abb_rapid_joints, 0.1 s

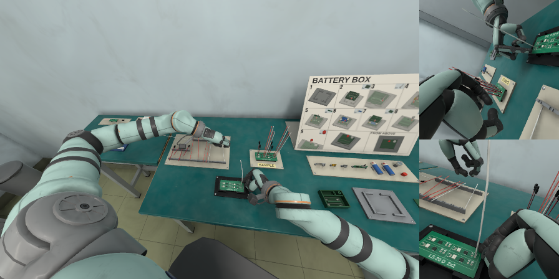R joints 50 31 -63 118 36 -69 105, 405 75 25, -9 54 -84, 96 27 7, 0, tips 18 37 68, 14 40 105, 5 37 63. L joints 40 73 -40 109 -74 42 95, 488 195 81, 34 -30 -89, -4 94 -33, 1, tips 14 -30 91, 15 -50 92, 6 -37 62. Torso joints 195. Base. Head 29 39. Camera 164 42 533, 55 37 -75, 47 -88 -9
T_ROB_R: MoveAbsJ [49.7,31.4,-63.4,118.4,36.3,-69.2,104.5], vmax, fine, tool0;
T_ROB_R: g_MoveTo 0.0;
T_ROB_R: Set_thumb [17.7,36.7,67.8];
T_ROB_R: Set_index [14.4,40.2,104.6];
T_ROB_R: Set_middle [5.0,36.8,62.8];
T_ROB_L: MoveAbsJ [39.8,72.9,-39.8,109.4,-74.1,42.5,94.6], vmax, fine, tool0;
T_ROB_L: g_MoveTo 1.2;
T_ROB_L: Set_thumb [14.4,-29.6,90.6];
T_ROB_L: Set_index [15.2,-49.9,92.0];
T_ROB_L: Set_middle [5.7,-36.8,61.7];
Set_torso [195.2];
Set_base [0.0,0.0,0.0];
Set_head [28.5,39.0];

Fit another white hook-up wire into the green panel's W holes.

T_ROB_R: MoveAbsJ [49.6,31.3,-63.5,118.2,36.2,-69.1,104.5], vmax, fine, tool0;
T_ROB_R: Set_thumb [17.9,37.6,68.1];
T_ROB_R: Set_index [13.6,41.3,105.3];
T_ROB_R: Set_middle [4.9,36.8,62.7];
T_ROB_L: MoveAbsJ [48.8,73.1,-47.5,105.8,-81.4,44.8,113.7], vmax, fine, tool0;
T_ROB_L: g_MoveTo 1.5;
T_ROB_L: Set_thumb [14.4,-29.8,90.6];
T_ROB_L: Set_index [15.2,-49.9,91.9];
T_ROB_L: Set_middle [5.6,-36.9,61.6];
Set_base [0.1,0.0,0.0];
